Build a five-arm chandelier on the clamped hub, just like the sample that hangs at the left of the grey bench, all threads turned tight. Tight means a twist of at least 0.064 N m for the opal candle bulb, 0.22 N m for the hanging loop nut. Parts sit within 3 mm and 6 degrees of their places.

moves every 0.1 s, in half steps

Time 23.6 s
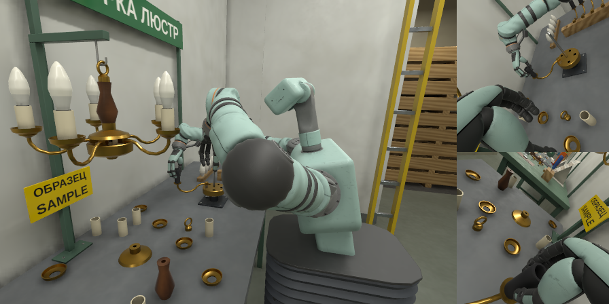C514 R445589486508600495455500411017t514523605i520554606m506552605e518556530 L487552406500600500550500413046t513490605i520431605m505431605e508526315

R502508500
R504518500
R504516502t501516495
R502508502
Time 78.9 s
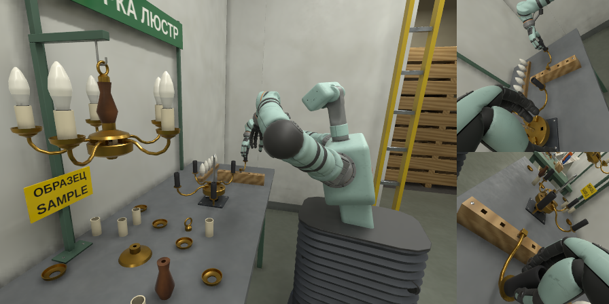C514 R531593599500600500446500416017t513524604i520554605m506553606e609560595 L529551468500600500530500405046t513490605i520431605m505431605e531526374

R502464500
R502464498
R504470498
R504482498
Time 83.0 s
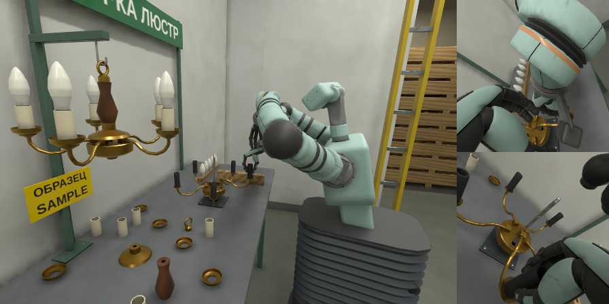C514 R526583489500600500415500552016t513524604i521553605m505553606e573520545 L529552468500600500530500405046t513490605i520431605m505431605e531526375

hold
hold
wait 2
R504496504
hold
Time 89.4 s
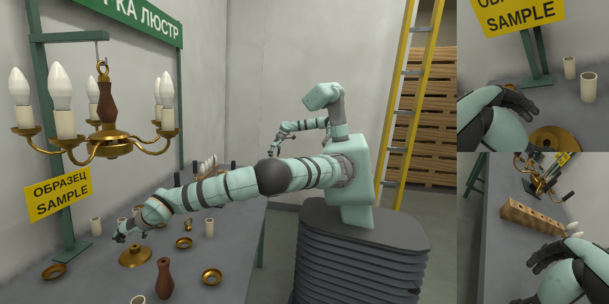C514 R580596610500600500415500447046t513510605i520568605m505568606e662538592 L428609401490587549598500521046t513490605i520431605m505431605e525548372

hold
R504498502
hold
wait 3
R500498498
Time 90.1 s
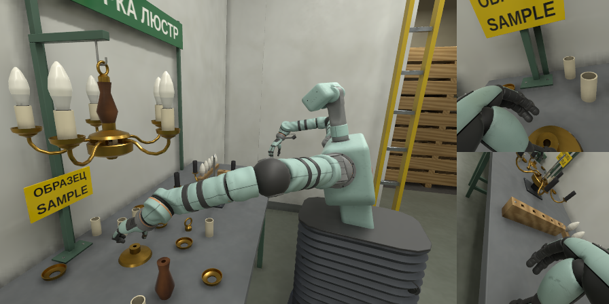C514 R581597611500600501416500446046t513510605i520568605m505568606e662538592 L428609401490587549598500521046t513490605i520431605m505431605e525548372

hold
R502498498
hold
hold
L502510502
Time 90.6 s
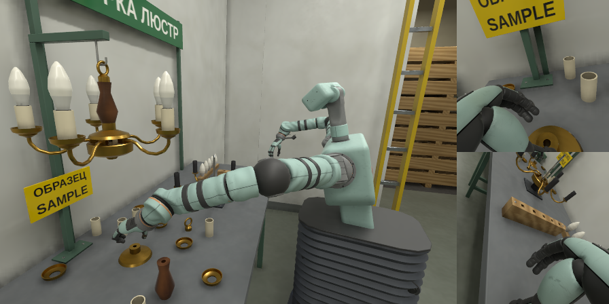C514 R581597611500600501416500446046t513510605i520568605m505568606e662538592 L428609401490587549598500521046t513490605i520431605m505431605e525548372

L502526504
L500536504
L500538502
L502526500
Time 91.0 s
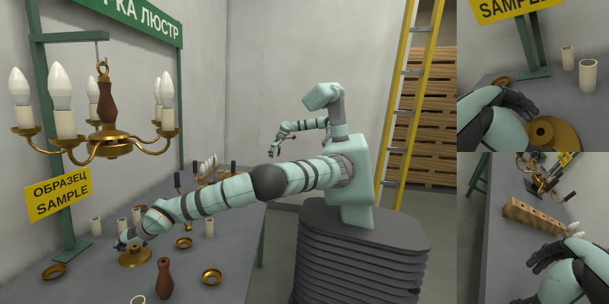C514 R581597611500600500416500446046t513510605i520568605m505568606e662538592 L428618402490587549598500520046t513490605i520431605m505431605e523552373

L504512500
hold
L502496500
Lt500497500i500503500m500503500
Lt500491500i500508500m500508500
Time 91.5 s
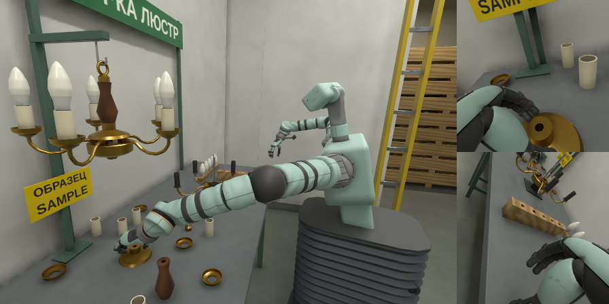C514 R581597611500600501416500446046t513510605i520568605m505568606e662538592 L428619402490587549598500521045t513490605i520432605m505432605e523553373

Lt500494500i500507500m500507500
Lt500495500i500502500m500502500
Lt500499500i500502500m500501500
Lt500496500i500505500m500505500
Lt500495500m500505500
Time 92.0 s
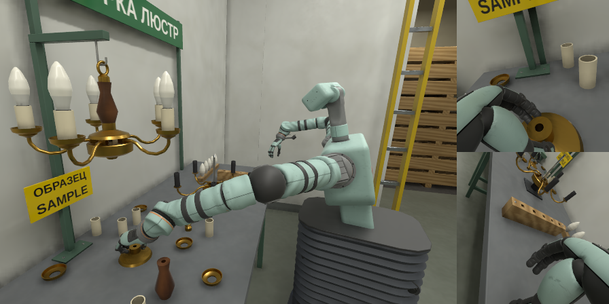C514 R581597611500600501416500446046t513510605i520568605m505568606e662538592 L428619402490587549598500521031t513483605i520439605m505439605e523553373

Li500504500m500505500
Lt500494498i500502499m500501499
Lt501488497i499505499m500503498
Lt501484495i499507498m500506497
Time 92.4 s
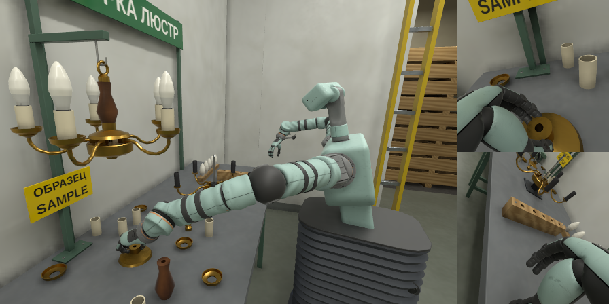C514 R581597611500600501416500446046t513510605i520568605m505568606e662538592 L428619402490587549598500521026t513480604i520441605m505441605e523553373

L502492500t501485496
L502486498t501485496i499509498m500508498
L502478498
L504472500t502485496
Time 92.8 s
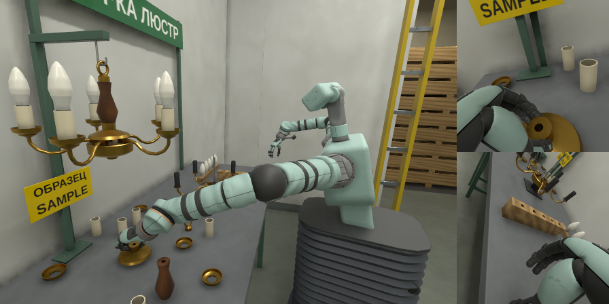C514 R581597611500600501416500446046t513510605i520568605m505568606e662538592 L428616402490587549598500521025t512479604i520441605m506441605e523552373

L504472500
L502476500
L502486500
hold
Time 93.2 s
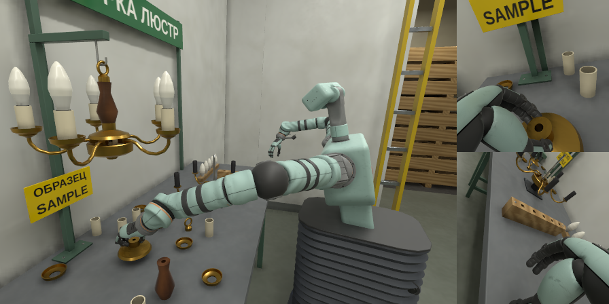C514 R581597611500600501416500446046t513510605i520568605m505568606e662538592 L428613402490587549598500521025t513479604i520441605m506441605e524550372

hold
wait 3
L504494502
hold
hold
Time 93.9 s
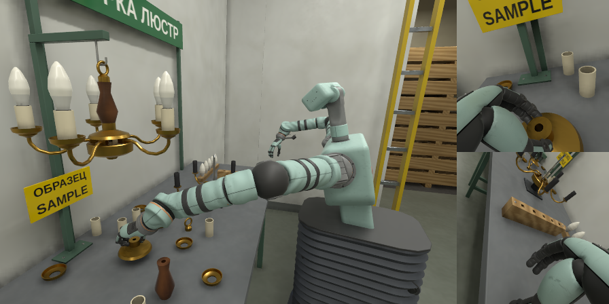C514 R581597611500600501416500446046t513510605i520568605m505568606e662538592 L428613402490587549598500521025t513479604i520441605m506441605e524550372

hold
L507490511
L515484527
L525476548e505470506
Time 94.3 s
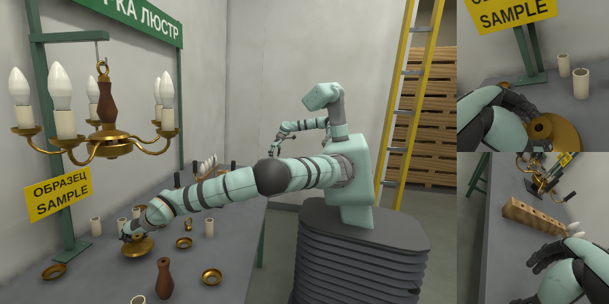C514 R581597611500600501416500446046t513510605i520568605m505568606e662538592 L430611406490587549598500521025t513479604i520441605m506441605e525548372

L533466569e505460508
L541460582
L546458590
L548452592
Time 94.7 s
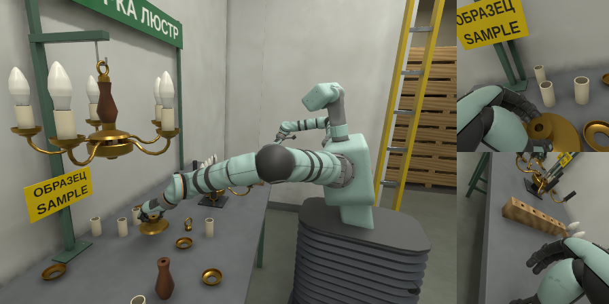C514 R581597611500600500416500446046t513510605i520568605m505568606e662538592 L439603425489587548598500521025t513479604i520441605m506441605e527540372

L548448590
L545444586
L545440582
L544434578
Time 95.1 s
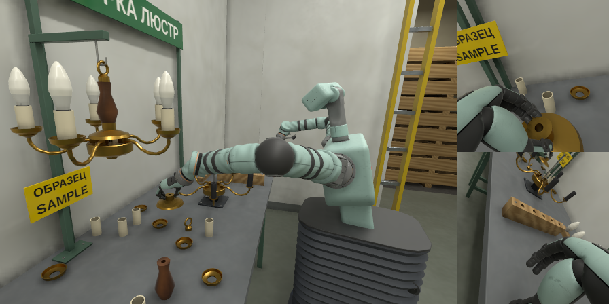C514 R581597611500600500416500446046t513510605i520568605m505568606e662538592 L448591443489587548598501521025t513479604i520441605m506441605e527536374

L544428574e490476523
L546426572e491470527
L546424570
L545424568
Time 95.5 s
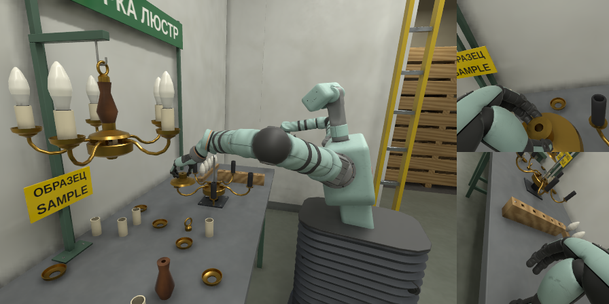C514 R581597611500600500416500446046t513510605i520568605m505568606e662538592 L458575459489587549598500521025t513479604i520441605m506441605e526530378

L547424567
L549426567500500500500
L551430569
L556436573
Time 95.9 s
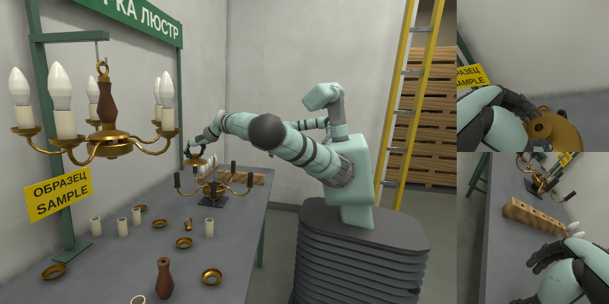C514 R581597611500600501416500446046t513510605i520568605m505568606e662538592 L469560475489587548598500521025t513479604i520441605m506441605e523524386

L556446577e492456561
L557460581e493458569
L559476582e494464575
L550496573e493476569
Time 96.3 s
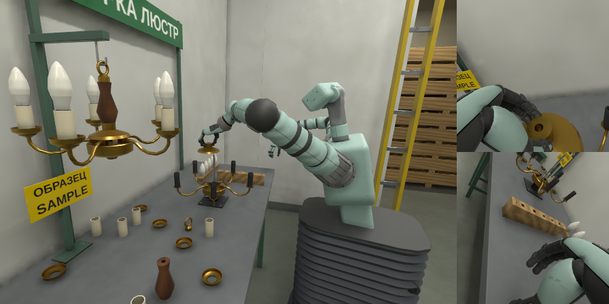C514 R581597611500600500416500446046t513510605i520568605m505568606e662538592 L481554493489587548598501521025t513479604i520441605m506441605e522515401

L538508558e494484559
L526512537
L514510521
L507504507
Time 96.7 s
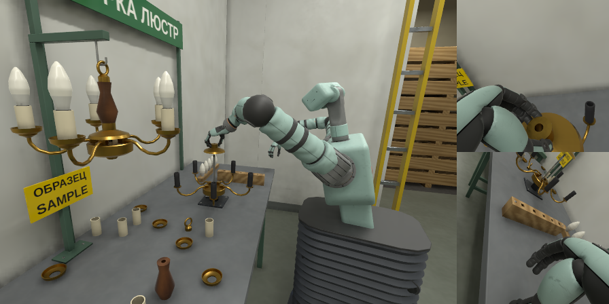C514 R581597611500600500416500446046t513510605i520568605m505568606e662538592 L486557501489587548598500521025t513479604i520441605m506441605e521512410

hold
hold
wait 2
L499496494
hold
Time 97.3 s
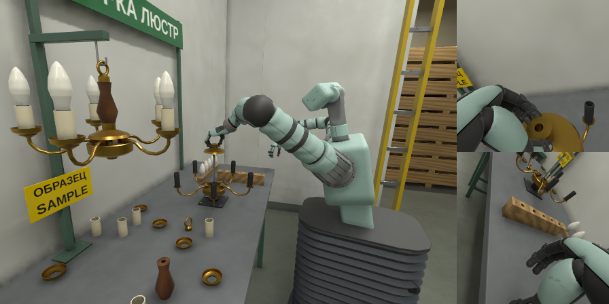C514 R581597611500600500416500446046t513510605i520568605m505568606e662538592 L485557501489587548598500521025t513479604i520441605m506441605e521512410

Lt503485496m499508497
hold
L502496496
hold
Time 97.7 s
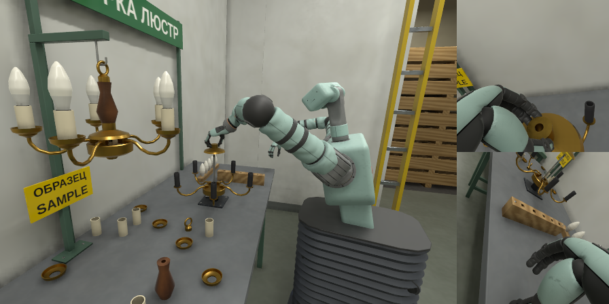C514 R581597611500600500416500446046t513510605i520568605m505568606e662538592 L485557501489587548598500521025t514480604i520441605m505442605e521512410

L502498496500500502500
L501502494
L501508494500500502500
L502514496
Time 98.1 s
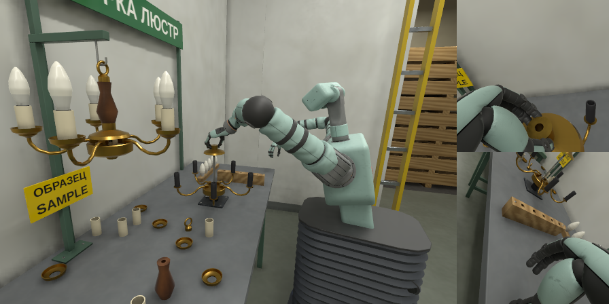C514 R581597611500600500416500446046t513510605i520568605m505568606e662538592 L485559500488587548598502521025t514480604i520441605m505442605e521513410

L502516496
L502516496t500485496m500507498
L502510496
L502502498
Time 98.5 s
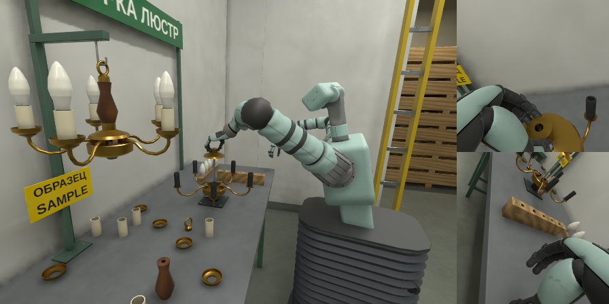C514 R581597611500600500416500446046t513510605i520568605m505568606e662538592 L485562500488587548598502521025t513479604i520441605m505442605e520514410

L502498498
hold
hold
L502510496
L500526498
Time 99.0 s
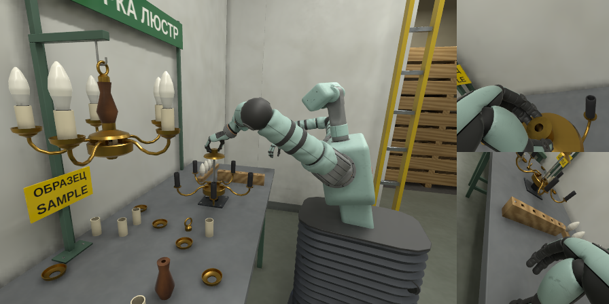C514 R581597611500600500416500446046t513510605i520568605m505568606e662538592 L486563500488587548598502521025t513479604i520441605m505442605e520514410

L500542498
L502558496
L502570496
L502578496
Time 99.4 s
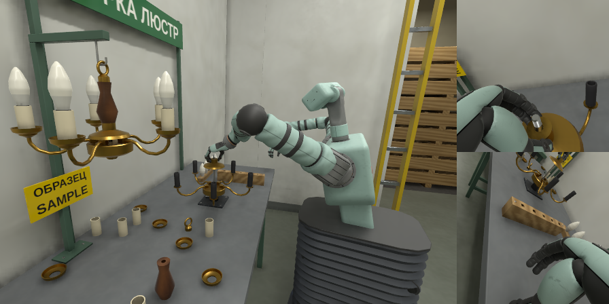C514 R581597611500600500416500446046t513510605i520568605m505568606e662538592 L485576501488587548598502521025t513479604i520441605m505442605e516520412

L502576498500500500500
L502570498e484528524
L502558496e488522519
L502544496e488528515
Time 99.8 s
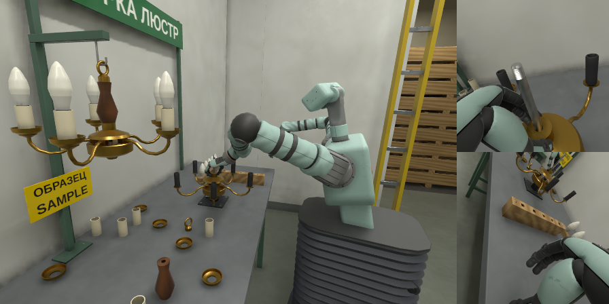C514 R581597611500600500416500446046t513510605i520568605m505568606e662538592 L485592501488587548598502521025t513479604i520441605m505442605e513526416

L502526496
L502510496
L502500498
hold
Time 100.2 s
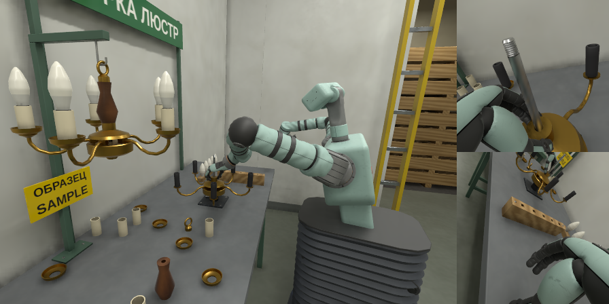C514 R581597611500600500416500446046t513510605i520568605m505568606e662538592 L485596500488587548598502521025t513479604i520441605m505442605e512528416

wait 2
Lt500489497i500507498m500505498
Lt500496499i500502499m500502499
Lt500501500i500499500m500499500
Lt500501500i499499500m500499500
Lt500502500i500498500m500498500
Lt500502500i500498500m500498500
Lt500506500i500494500m500494500
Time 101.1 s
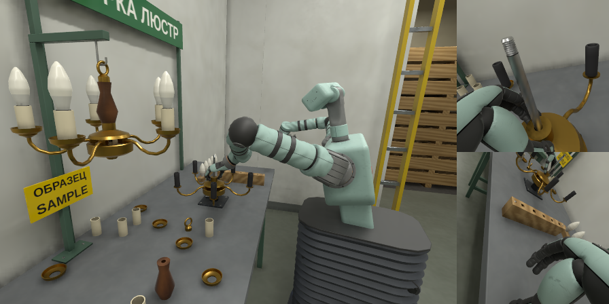C514 R581597611500600500416500446046t513510605i520568605m505568606e662538592 L485597501488587548598502521031t513482604i520438605m505439605e512528417

Lt500508500i500493500m500493500
Lm500494500
hold
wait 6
L502496496
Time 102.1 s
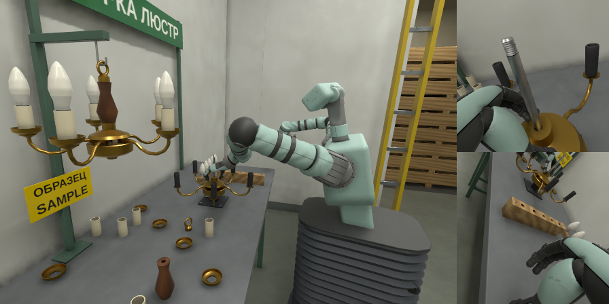C514 R581597611500600500416500446046t513510605i520568605m505568606e662538592 L485597501488587548598502521045t513490604i520432605m505432605e512528417

L503486492
L504474483
L507454473500498500500
L508440461498496500500
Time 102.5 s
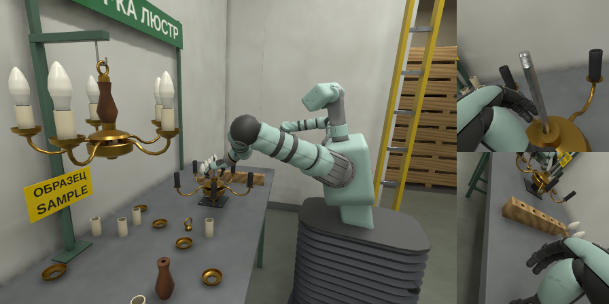C514 R581597611500600500416500446046t513510605i520568605m505568606e662538592 L486591497488587548598502521045t513490604i520432605m505432605e513526412

L506440439494494499500
L504448419490490497500
L498460406490486497500e531482430
L495472398489486495500e532492426
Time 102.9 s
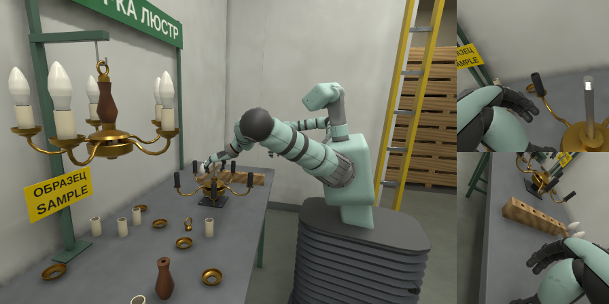C514 R581597611500600500416500446046t513510605i520568605m505568606e662538592 L487580481486589542596502528045t513490604i520432605m505432605e520520398

L493482394487486495500
L493488394487486495500
L491492394487486495500
L491494394487486495500
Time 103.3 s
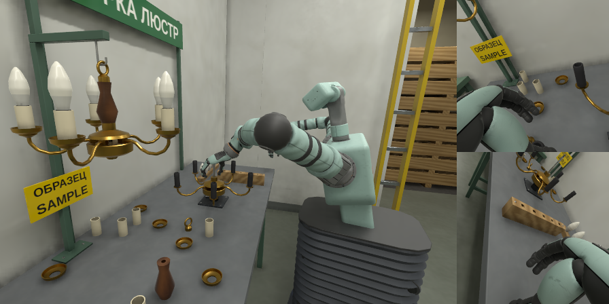C514 R581597611500600500416500446046t513510605i520568605m505568606e662538592 L485578459485593534593502537045t513490604i520432605m505432605e528524380

L489496393487486495500
L489500395489486493500
L487504395489486493500
L485506393487486495500
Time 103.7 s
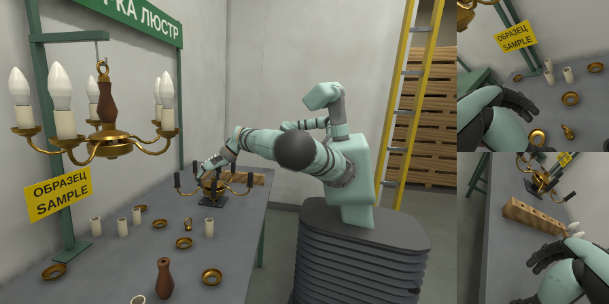C514 R581597611500600500416500446046t513510605i520568605m505568606e662538592 L482578436486596525589500546045t513490604i520432605m505432605e537532366

L483508395487484495500
L481512395489484493500
L479516398489486493500e533534470
L477520398489486493500
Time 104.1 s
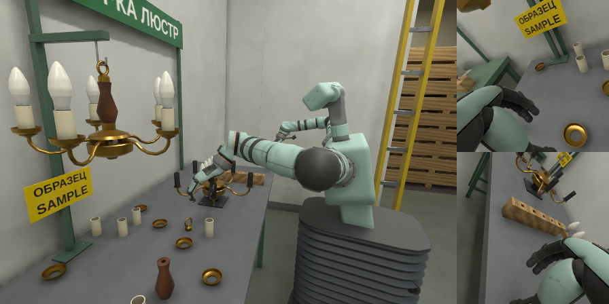C514 R581597611500600500416500446046t513510605i520568605m505568606e662538592 L478581413489598516583500555045t513490604i520432605m505432605e546539357

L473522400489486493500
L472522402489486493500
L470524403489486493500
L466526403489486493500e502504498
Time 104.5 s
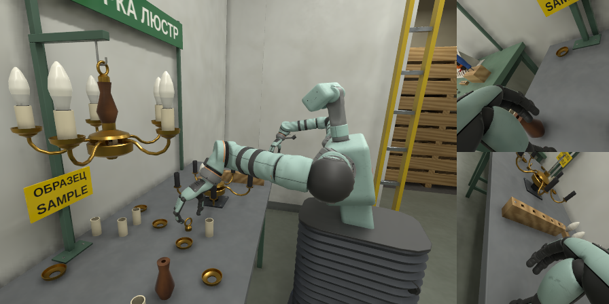C514 R581597611500600500416500446046t513510605i520568605m505568606e662538592 L472587391493599509577500564045t513490604i520432605m505432605e551543354

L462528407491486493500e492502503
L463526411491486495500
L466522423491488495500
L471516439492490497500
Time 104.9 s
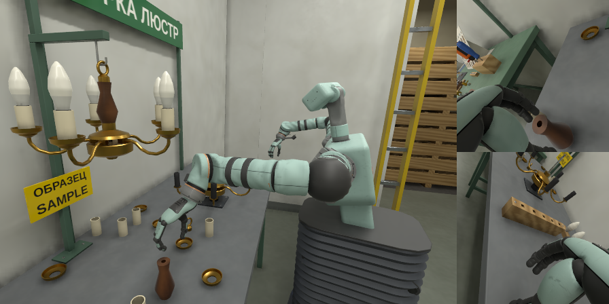C514 R581597611500600501416500446046t513510605i520568605m505568606e662538592 L464593373499600503571499571045t513490604i520432605m505432605e549542355

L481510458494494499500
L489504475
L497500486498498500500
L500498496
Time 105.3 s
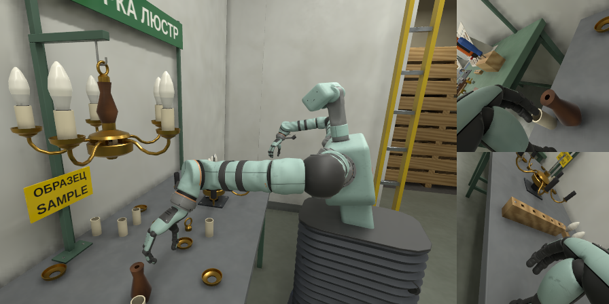C514 R581597611500600501416500446046t513510605i520568605m505568606e662538592 L461595366500600500568500573045t513490604i520432605m505432605e547541356

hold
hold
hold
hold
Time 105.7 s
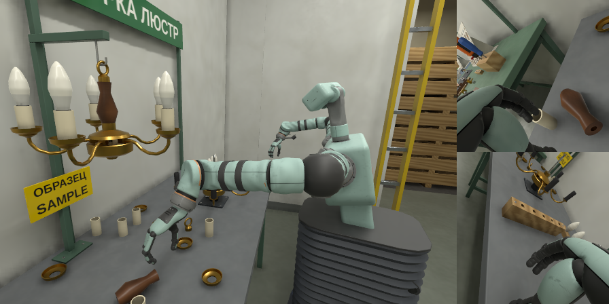C514 R581597611500600501416500446046t513510605i520568605m505568606e662538592 L461595366500600500568500573045t513490604i520432605m505432605e547541356

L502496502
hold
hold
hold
